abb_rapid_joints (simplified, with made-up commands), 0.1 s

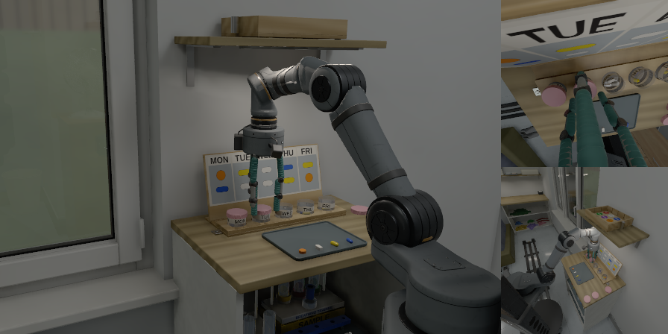R joints 61 -23 33 70 -27 92 -53, 465 -399 853, 0 0 -100, -22 -98 0, 60. Torso joints 565. Base. Camera 183 742 1253, 26 -93 -25, -96 -27 2
MoveAbsJ [61.2,-22.7,32.8,69.9,-27.4,92.2,-53.4], v10, fine, tool0;
g_MoveTo 60.5;
Set_torso [565.3];
Set_base [0.0,0.0,0.0];

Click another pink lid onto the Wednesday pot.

MoveAbsJ [61.6,-21.4,32.0,68.2,-28.7,95.5,-56.5], v100, fine, tool0;
Set_base [0.1,0.1,0.0];
